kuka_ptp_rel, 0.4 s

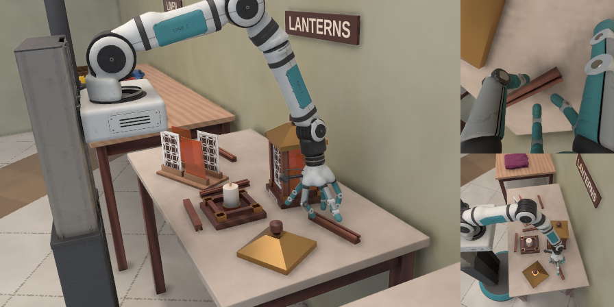R joints 4 69 89 -26 20 3, 602 -78 47, 5 -15 -99, 96 28 1, 52, tips 0 -34 146, 112 -36 129, 20 27 146, -20 27 146, -111 -36 131. Torso joints 860. Base. Camera 14 -1200 730, 25 90 -36, 95 -30 -7

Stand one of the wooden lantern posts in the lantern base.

PTP_REL {A1 0.04, A2 2.06, A3 -1.94, A4 0.52, A5 0.01, A6 -0.53}
GRIP(45.9)
SET_thumb({thumb_x 0.0, thumb_y 4.2, thumb_z -0.1})
SET_middle({middle_x -3.3, middle_y -3.7, middle_z -0.1})
SET_ring({ring_x 3.3, ring_y -3.7, ring_z -0.1})
